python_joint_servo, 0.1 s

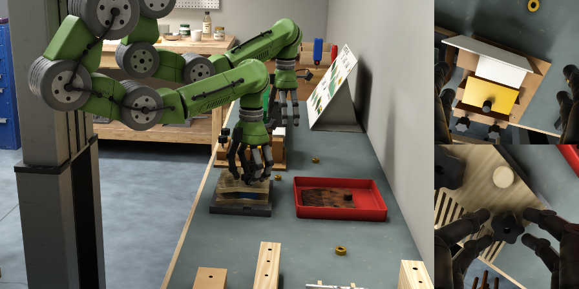R joints -39 -36 91 47 134 128 -145, 366 33 87, 0 -1 -100, 75 -66 1, 36, tips 19 -26 147, 18 26 146, -18 26 147, -18 -26 146. L joints 30 -15 77 52 62 -151 141, 443 407 144, 0 0 -100, 32 -95 0, 126, tips 18 74 147, 18 -74 147, -18 -74 147, -18 74 147. Torso joints 789. Base. Camera 444 -1295 620, -11 94 -32, 99 12 1
right.servo_j([-0.683, -0.623, 1.584, 0.817, 2.340, 2.228, -2.528])
right.gripper.move(0.036)
right.move_thumb(0.019, -0.026, 0.147)
right.move_index(0.018, 0.026, 0.146)
right.move_middle(-0.018, 0.026, 0.147)
right.move_ring(-0.018, -0.026, 0.146)
left.servo_j([0.522, -0.257, 1.337, 0.910, 1.086, -2.628, 2.463])
left.gripper.move(0.126)
left.move_thumb(0.018, 0.074, 0.147)
left.move_index(0.018, -0.074, 0.147)
left.move_middle(-0.018, -0.074, 0.147)
left.move_ring(-0.018, 0.074, 0.147)
torso.move(0.789)
base.move(0.000, 0.000, 0.000)

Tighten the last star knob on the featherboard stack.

right.servo_j([-0.677, -0.630, 1.590, 0.818, 2.351, 2.223, -2.567])
right.gripper.move(0.025)
right.move_thumb(0.019, -0.017, 0.147)
right.move_index(0.018, 0.019, 0.147)
right.move_middle(-0.018, 0.017, 0.147)
right.move_ring(-0.018, -0.018, 0.146)
